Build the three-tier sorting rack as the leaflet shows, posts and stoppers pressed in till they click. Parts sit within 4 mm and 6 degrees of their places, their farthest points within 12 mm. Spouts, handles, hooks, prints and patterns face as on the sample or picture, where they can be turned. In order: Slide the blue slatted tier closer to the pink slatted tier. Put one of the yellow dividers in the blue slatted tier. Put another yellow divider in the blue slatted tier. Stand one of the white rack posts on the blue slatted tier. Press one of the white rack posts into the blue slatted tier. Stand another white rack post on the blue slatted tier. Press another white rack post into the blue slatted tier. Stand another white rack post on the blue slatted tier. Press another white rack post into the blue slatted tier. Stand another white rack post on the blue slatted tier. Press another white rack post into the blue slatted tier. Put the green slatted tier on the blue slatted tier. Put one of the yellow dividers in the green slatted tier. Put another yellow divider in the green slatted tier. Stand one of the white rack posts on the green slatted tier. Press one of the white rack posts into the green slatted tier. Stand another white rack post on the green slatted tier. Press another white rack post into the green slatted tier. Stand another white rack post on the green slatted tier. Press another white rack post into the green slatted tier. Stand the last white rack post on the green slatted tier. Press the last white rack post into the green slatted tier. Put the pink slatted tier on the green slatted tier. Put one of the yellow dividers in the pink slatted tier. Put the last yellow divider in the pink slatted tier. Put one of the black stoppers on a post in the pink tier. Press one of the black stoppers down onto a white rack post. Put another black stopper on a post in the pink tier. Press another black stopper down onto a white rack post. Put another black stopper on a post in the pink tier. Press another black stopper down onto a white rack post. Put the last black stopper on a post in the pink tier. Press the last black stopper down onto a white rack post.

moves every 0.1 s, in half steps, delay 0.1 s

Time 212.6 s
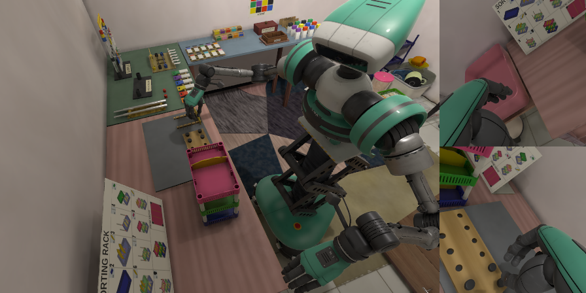C549 R461682461496600495432494426014t516532625i524561626m507561626r490540566l478539560e547662520 L549666288500600500594500534096t515512623i521394624m504394625r487393622l472396602e645658308

R476552597502534501500
R473552599500534500500
R474552597500532500500
R478548590500530500500
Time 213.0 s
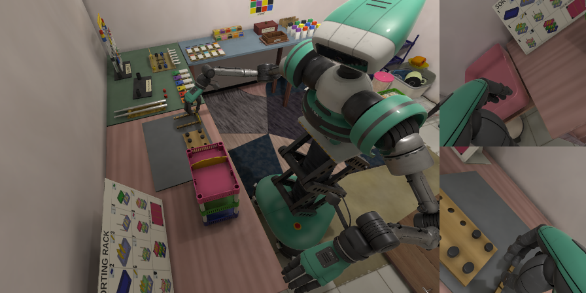C549 R456692482495600496417494445014t516532625i524561626m507561626r490540566l478539560e555665523 L549666288500600500594500534096t515512623i521394624m504394625r487393622l472396602e645658308

R481542580502528501500
R485530558502522501500
R490518537502512501500
R495508515500506500500
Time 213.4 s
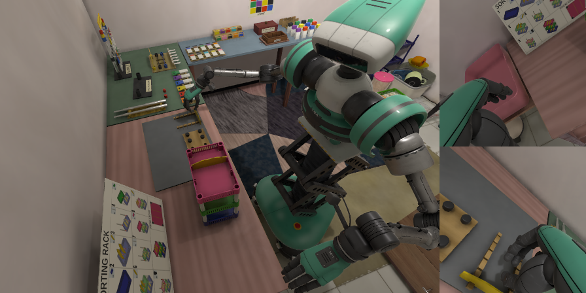C549 R452701498495600497408494462014t516532625i524561626m507561626r490540566l478539560e558666524 L549666288500600500594500534096t515512623i521394624m504394625r487393622l472396602e645658308

R499502504
hold
hold
R507506504503500499500
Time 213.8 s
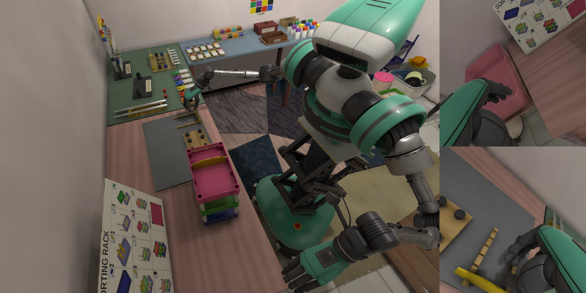C549 R451702500495600497407494465014t516532625i524561626m507561626r490540566l478539560e558666524 L549666288500600500594500534096t515512623i521394624m504394625r487393622l472396602e645658308

R515516507504500495500
R520528511504500493500
R521536511503500491500
R516538508
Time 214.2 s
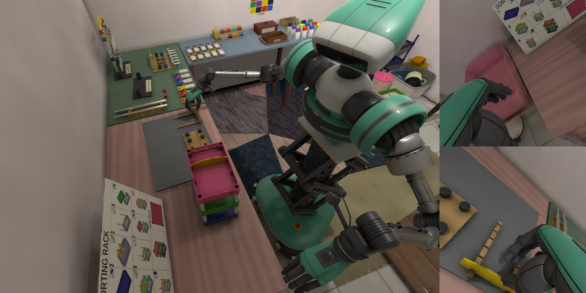C549 R454706502498600500406498465014t516532625i524561626m507561626r490540566l478539560e559666524 L549666288500600500594500534096t515512623i521394624m504394625r487393622l472396602e645658308

R509534503501500496500
R504528501
R500522500
R500514500
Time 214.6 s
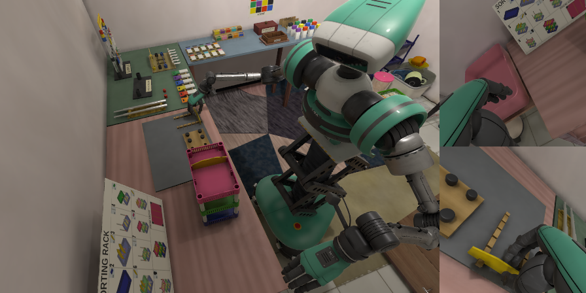C549 R456714503501600501406501465014t516532625i524561626m507561626r490540566l478539560e561668523 L549666288500600500594500534096t515512623i521394624m504394625r487393622l472396602e645658308

hold
hold
hold
Rt499506500i500493500m500494500
R500500500
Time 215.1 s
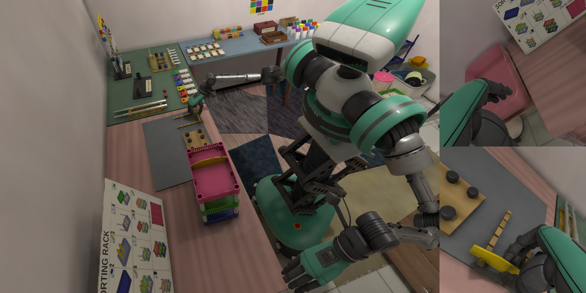C549 R456714503501600501406501465012t515533625i524560626m507560626r490540566l478539560e561668523 L549666288500600500594500534096t515512623i521394624m504394625r487393622l472396602e645658308

R500502500t500506500i500493500m500494500
Rt500505499i500494499m500494499
Rt500505499
Rt500504499m500499499
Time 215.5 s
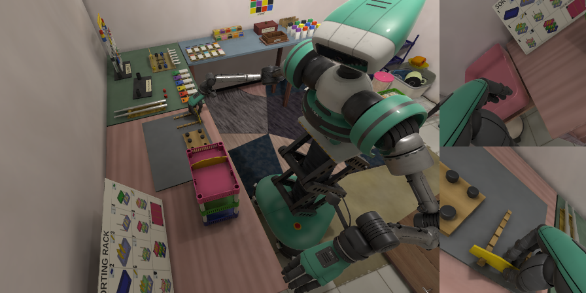C549 R456715503501600501406501465000t515538625i524553626m507553626r490540566l478539560e561668523 L549666288500600500594500534096t515512623i521394624m504394625r487393622l472396602e645658308

Rt501508497i499496498m499498498r500500498l501500498
Rt501511496i498494498m499496498r500500497
Rr500500497l501500497
Rm500495498r500500497
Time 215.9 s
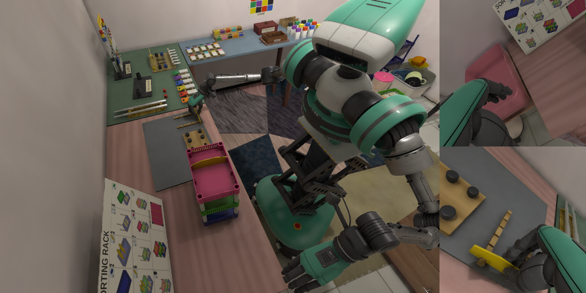C549 R456715503501600501406501465000t515539624i524553626m506553625r490540564l479539558e561668523 L549666288500600500594500534096t515512623i521394624m504394625r487393622l472396602e645658308

R500498500r500500497l501500497
R500488500r500500497
R501472498
R504450480500494500500r500501497l500500498
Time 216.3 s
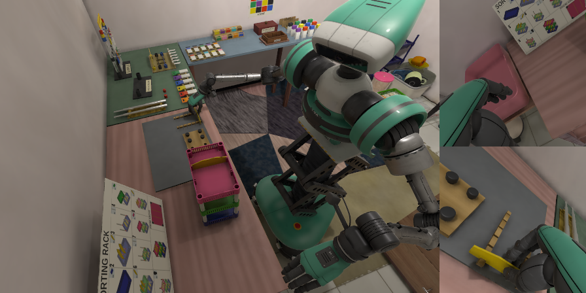C549 R456713503501600501406501465000t515539624i524553626m507553625r490540560l479539555e561668523 L549666288500600500594500534096t515512623i521394624m504394625r487393622l472396602e645658308

R510434459500488500500
R516430434499480502500
R520432416499474502500r500501498l500501499
R521436406500472500500
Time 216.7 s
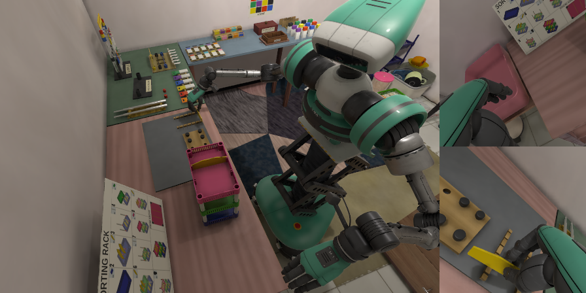C549 R458700493500600501410500455000t515539624i524553626m507553625r490541558l479539553e560665525 L549666288500600500594500534096t515512623i521394624m504394625r487393622l472396602e645658308

R522436404500472500500
R521436406498470499500r499501499l500501499
R521436406498470499500
R521436406498472499500
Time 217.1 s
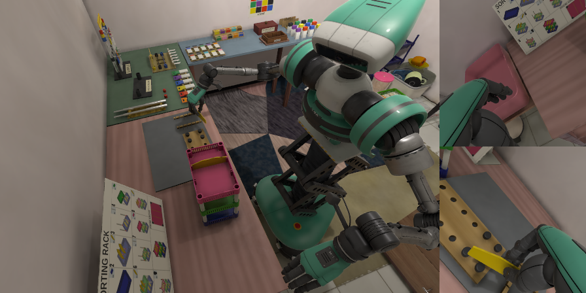C549 R463687473499600501422500438000t515539624i524553626m507553625r490542556l478541552e554663525 L549666288500600500594500534096t515512623i521394624m504394625r487393622l472396602e645658308

R521434406497472501500
R521434406497472501500
R521436406497470501500
R521436406498470499500
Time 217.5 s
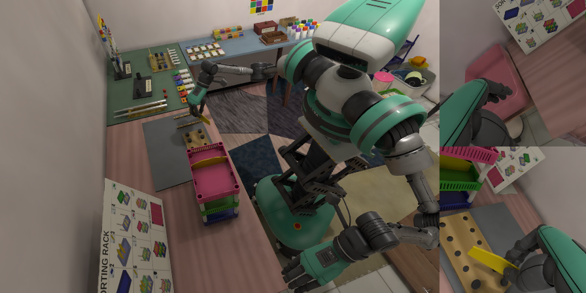C549 R467674454499600500436499423000t515539624i524553626m507553625r490542556l478541551e544660520 L549666288500600500594500534096t515512623i521394624m504394625r487393622l472396602e645658308

R522436404498472499500
R522436404498472499500
R521436406497472501500
R521436406497472501500
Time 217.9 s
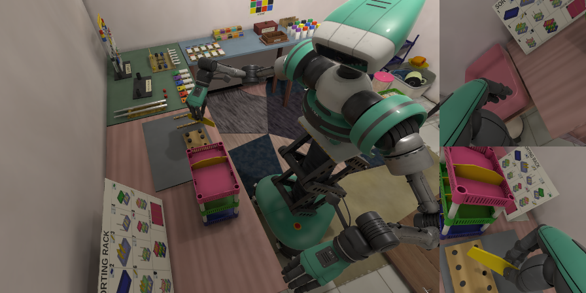C549 R472661434499600499453499412000t515539624i524553626m507553625r490542556l478541551e532658509 L549666288500600500594500534096t515512623i521394624m504394625r487393622l472396602e645658308

R522438404497470501500
R523452400498468499500
R523468394498468499500
R524484390497468501500
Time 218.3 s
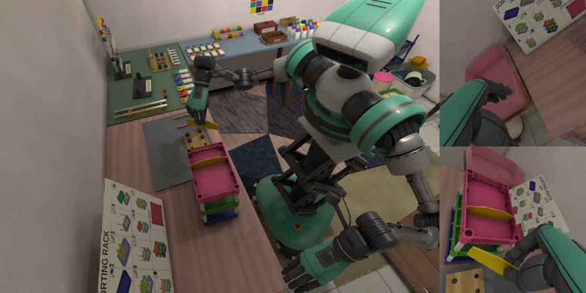C549 R476650414499600498474498404000t515539624i524553626m507553625r490542556l478541551e521654493 L549666288500600500594500534096t515512623i521394624m504394625r487393622l472396602e645658308

R525494388497466501500
R525500388497466501500
R525502388498466499500
R527504389497466501500
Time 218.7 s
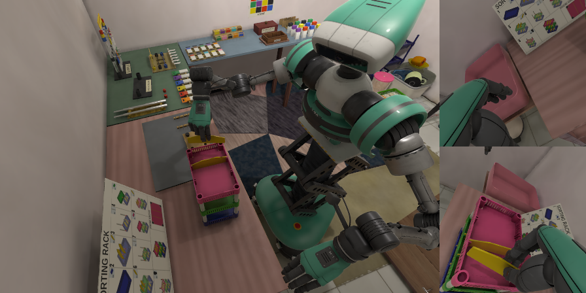C549 R481649390499600497498497400000t515539624i524553626m507553625r490542556l478541551e516650475 L549666288500600500594500534096t515512623i521394624m504394625r487393622l472396602e645658308

R527508389497466501500
R524514398497470501500e499470428
R519520413498474499500e503472442
R511526449498484499500e505490468
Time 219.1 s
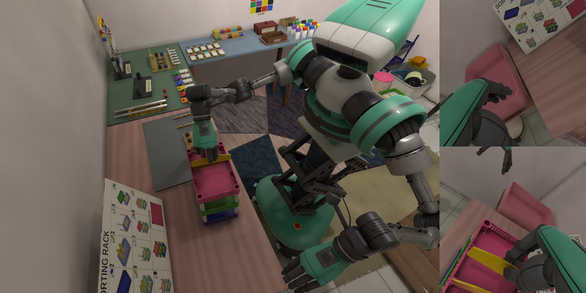C549 R487652366500600496523497403000t515539624i524553626m507553625r490542556l478541551e515643455 L549667287500600500594500534096t515512623i521394624m504394625r487393622l472396602e645658308

R505528479
R501520498
R499506502497500501500
hold
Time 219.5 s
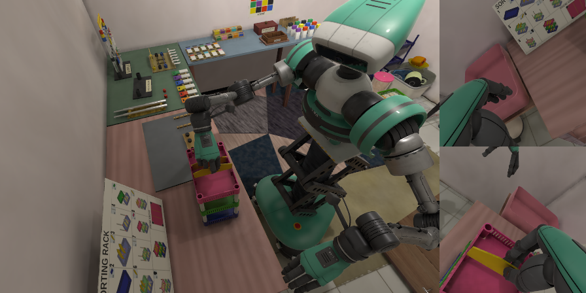C549 R487656363501600496525496403000t515539624i524553626m507553625r490542556l478541551e515644453 L549666288500600500594500534096t515512623i521394624m504394625r487393622l472396602e645658308

hold
R497498501494502498500
R495498503491504497500
R497500501492502497500
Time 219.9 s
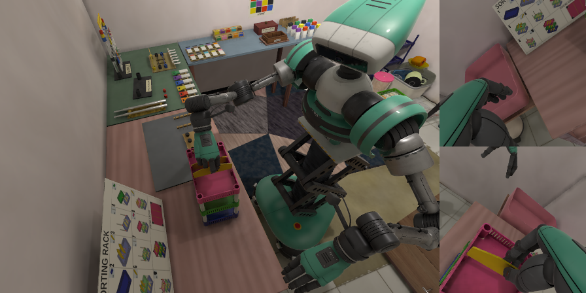C549 R487655363501600493525493403000t515539624i524553626m507553625r490542556l478541551e515645454 L549666287500600500594500534096t515512623i521394624m504394625r487393622l472396602e645658308

R500504500496500499500
R501504498
R501504498
R501504496
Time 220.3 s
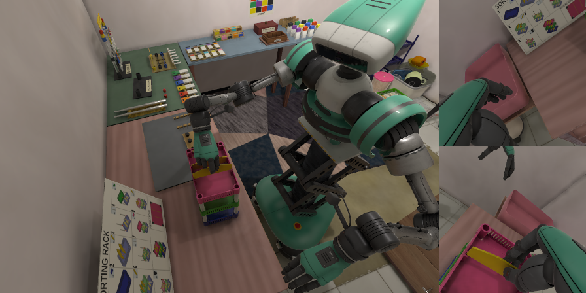C549 R487656363502600490524490404000t515539624i524553626m507553625r490542556l478541551e516647455 L549666288500600500594500534096t515512623i521394624m504394625r487393622l472396602e645658308

R503506499
R501506498
R501508498
R501510498
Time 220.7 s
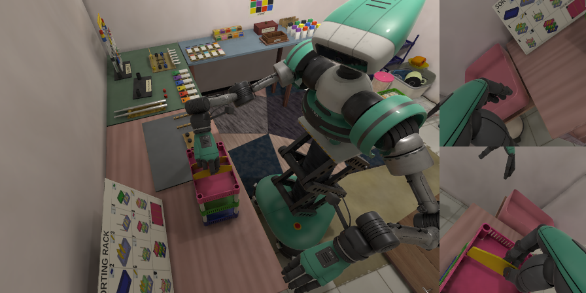C549 R487657363502600490524490404000t515539624i524553626m507553625r490542556l478541551e516647454 L549666288500600500594500534096t515512623i521394624m504394625r487393622l472396602e645658308

R503512499
R500508500
R500504500
R500500500
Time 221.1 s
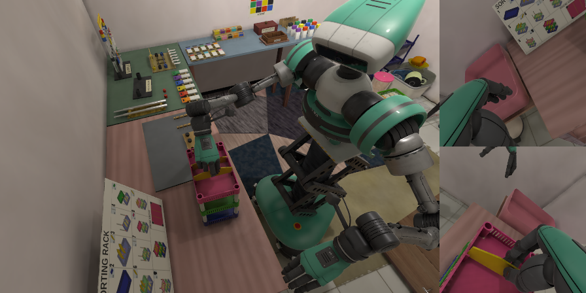C549 R487659362502600490524490404000t515539624i524553626m507553625r490542556l478541551e516648454 L549666288500600500594500534096t515512623i521394624m504394625r487393622l472396602e645658308

hold
R500500500
R500508500
R499518502499500497500
R499524504497498497500t502509497i499494497r500501499l500501500
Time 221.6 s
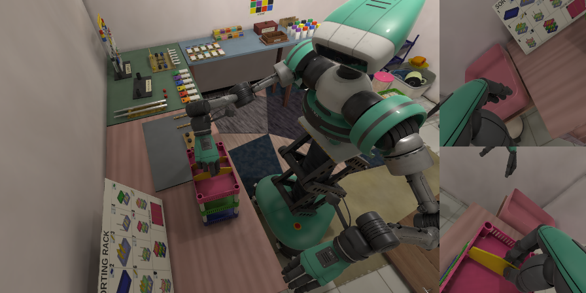C549 R487660362502600490524490404000t515539624i524553626m507553625r490542556l478541551e517648454 L549666288500600500594500534096t515512623i521394624m504394625r487393622l472396602e645658308

R499524504497498497500
R499516502
hold
hold
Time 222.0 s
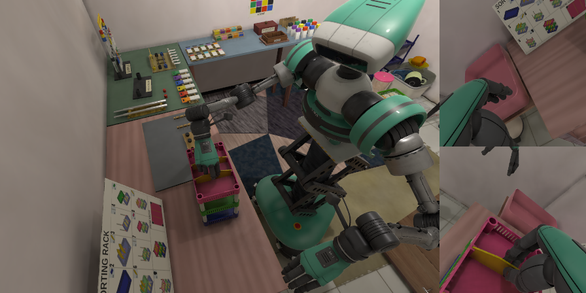C549 R487664363504599489525488404000t515539624i524552625m507553625r490543556l478542551e517651455 L549666288500600500594500534096t515512623i521394624m504394625r487393622l472396602e645658308

R500500500t501505499i499497499m500498499
R500498500t500501500i500500501m500499500
R500496500t500499500i500501500m500501500
R500494500t500498500i500501500m500502500
R500484500t500498499i501505500m500502499
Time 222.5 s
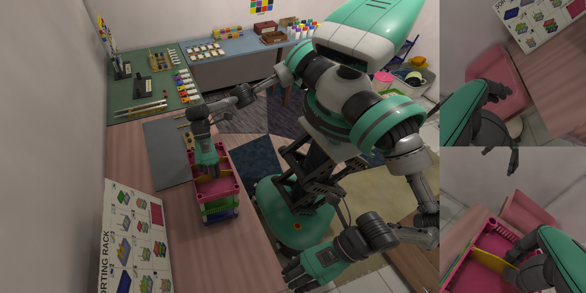C549 R487664363504599489525488404001t515538625i525554626m507554626r490543556l478542551e517651455 L549666288500600500594500534096t515512623i521394624m504394625r487393622l472396602e645658308

R500472500t500497500i500503500m500503500
R500464500t500492500i500509499m500509500r500498504l501498502
R502466501t500493500i499507499l500499503
R502478501r500498507l501498505
